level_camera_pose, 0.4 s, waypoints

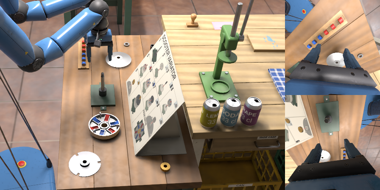R -118 1018 1368, 0 100 2, -98 0 -19, 74. L -161 1076 1595, 1 100 -1, 67 0 74, 74. Base. Camera 1169, 4 66 75, 100 -6 0
R471754592500600502402500481074 L460769649501600499567500574074 B500500500

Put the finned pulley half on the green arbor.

B558557453
